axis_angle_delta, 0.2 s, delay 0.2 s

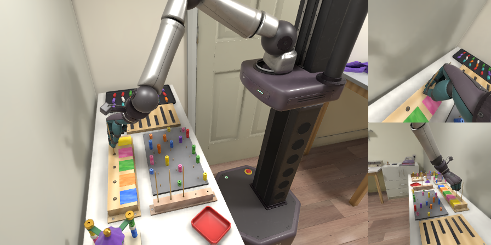R 675 36 79, 32 14 -94, 39 -92 -1, 0, tips 15 38 125, 17 52 126, 6 44 69, -10 41 61, -21 40 55. Base. Camera 614 699 611, -23 -78 -59, -96 29 -1

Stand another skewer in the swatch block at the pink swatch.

position: 0.0 0.0 -1.6; rotation: -0.62 -0.78 0.01 0.7; thumb: 0.1 0.7 -0.2; index: 0.1 -0.6 -0.2; middle: 0.0 0.0 0.0; ring: 0.0 0.0 0.0; little: 0.1 -0.1 0.0
base: 0.0 0.0 0.0
